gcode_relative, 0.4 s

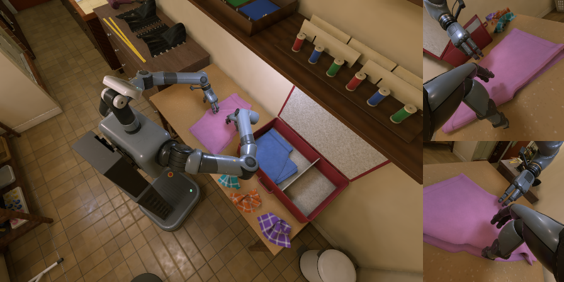R 556 -203 70, 1 0 -100, 20 98 0, 62, tips 17 8 124, 27 86 125, 6 86 124, -13 40 67. L 598 18 58, -2 1 -100, 19 98 0, 96, tips 16 12 121, 29 -106 124, 6 -107 125, -13 -41 67. Base. Camera -113 -524 1218, 38 28 -88, 60 -80 0

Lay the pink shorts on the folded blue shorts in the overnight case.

T1 G91 G1 X-0.2 Y0.4 Z-6.3 A0.7 B0.1 C0.0 S62.0
T2 G91 G1 X-0.1 Y-3.1 Z-4.4 A-1.2 B0.3 C0.0 S78.9
T2 M100 (thumb) -0.1 -17.4 2.3
T2 M100 (index) -1.1 9.8 1.5
T2 M100 (middle) 0.0 9.8 -0.3
